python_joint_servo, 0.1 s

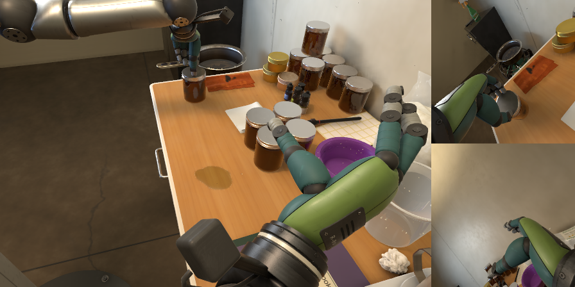R joints -7 42 -11 100 26 24 89, 537 -278 1001, 55 83 9, 75 -54 39, 96, tips 15 -12 123, 21 106 124, 4 106 125, -13 107 122, -28 104 102. L joints 34 14 -32 70 -9 -91 86, 628 256 784, 3 -1 -100, -45 -89 0, 43, tips 14 -17 124, 21 -75 125, 4 -76 124, -12 -77 122, -28 -78 109. Camera 314 -427 1181, 36 64 -68, 87 -49 1
right.servo_j([-0.115, 0.731, -0.186, 1.753, 0.452, 0.419, 1.548])
right.gripper.move(0.096)
right.move_thumb(0.015, -0.012, 0.123)
right.move_index(0.021, 0.106, 0.124)
right.move_middle(0.004, 0.106, 0.125)
right.move_ring(-0.013, 0.107, 0.122)
right.move_little(-0.028, 0.104, 0.102)
left.servo_j([0.600, 0.238, -0.556, 1.226, -0.163, -1.582, 1.499])
left.gripper.move(0.043)
left.move_thumb(0.014, -0.017, 0.124)
left.move_index(0.021, -0.075, 0.125)
left.move_middle(0.004, -0.076, 0.124)
left.move_ring(-0.012, -0.077, 0.122)
left.move_little(-0.028, -0.078, 0.109)

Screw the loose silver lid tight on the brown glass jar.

right.servo_j([-0.109, 0.729, -0.191, 1.749, 0.450, 0.416, 1.548])
left.servo_j([0.578, 0.249, -0.580, 1.204, -0.153, -1.521, 1.461])
left.gripper.move(0.023)
left.move_thumb(0.016, -0.032, 0.122)
left.move_index(0.021, -0.068, 0.124)
left.move_middle(0.004, -0.072, 0.124)
